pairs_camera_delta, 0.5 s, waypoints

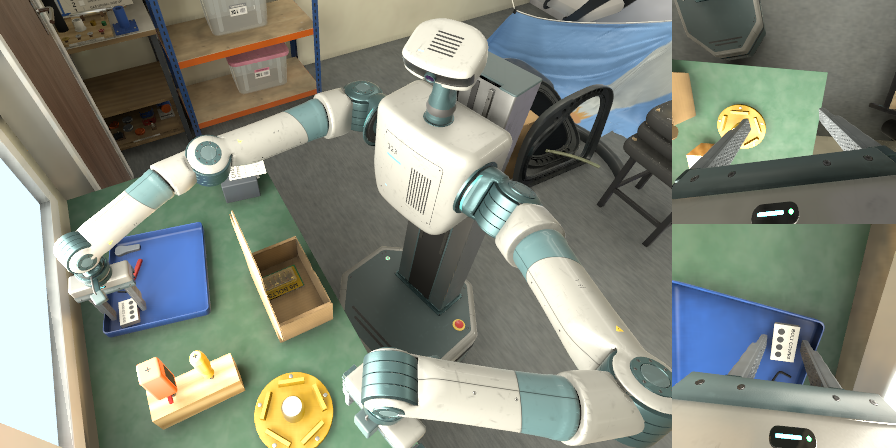R -536 219 1095, 2 62 79, -93 30 -21, 63. L 73 362 751, 1 62 79, 63 61 -49, 128. Base. Camera 1815, -1 -62 -78

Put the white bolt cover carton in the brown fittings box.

R: position x=+0 y=+4 z=+5 rotation rx=-0.4 ry=+0.0 rz=+0.0 grip=-16 | L: position x=+0 y=+0 z=+0 rotation rx=-0.1 ry=+0.0 rz=+0.0 | base forward=+0 left=+0 turn_left=+0.0
